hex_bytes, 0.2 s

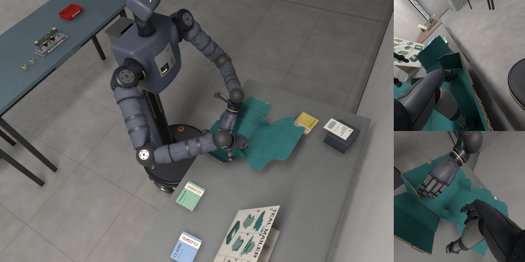R 74 1131 660, 8 98 -16, 57 9 82, 62, tips 15 -6 124, 15 99 126, 6 44 74, -10 40 66, -22 39 60. L 30 1240 841, 0 100 0, 51 0 86, 96, tips 15 17 120, 21 -111 122, 4 -111 123, -12 -111 119, -28 -109 99. Base. Camera 1255, -8 82 57, 100 10 0

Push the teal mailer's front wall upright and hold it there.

8008909D08158148778738028457C38007C07FA8008008008008008008008008006FC91D7F17FB7FD856000800800800800800800800800800800800800800800800800800800
